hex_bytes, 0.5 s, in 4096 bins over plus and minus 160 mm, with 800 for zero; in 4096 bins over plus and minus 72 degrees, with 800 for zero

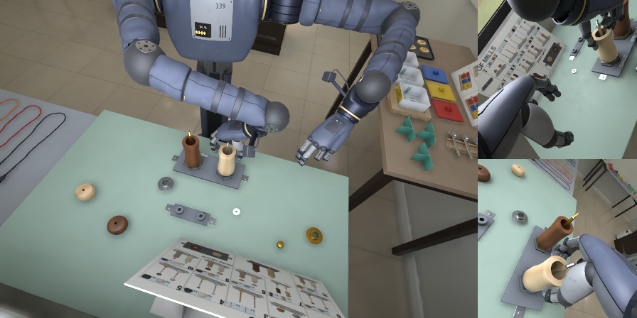R 16 581 410, 0 100 0, -91 0 41, 58, tips 15 10 124, 24 83 125, 6 84 125, -10 40 66, -22 39 60. L 252 519 379, 0 100 0, 76 0 65, 66, tips 15 -6 124, 24 -87 125, 7 -87 126, -10 -40 66, -21 -39 60. Base. Camera 711, 7 83 55, 100 -9 0

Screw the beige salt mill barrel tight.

8008008007FF7FE80C7F680183D8008007BE8008007BC80080080080080080080080080080080080080050F800800800800800800800800800800800800800800800800800800
